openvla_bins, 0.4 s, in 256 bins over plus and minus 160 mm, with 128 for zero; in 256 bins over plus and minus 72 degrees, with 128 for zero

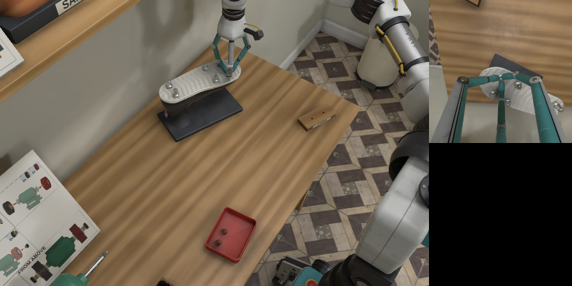R 45 -221 1256, -2 58 81, -89 36 -29, 8, tips 0 -10 198, 12 4 199, -7 7 199. Base. Camera 1071, 3 -58 -81

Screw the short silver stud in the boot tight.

128 127 127 128 128 128 0 128 126 129 133 128 130 126 132 130 128 128 128
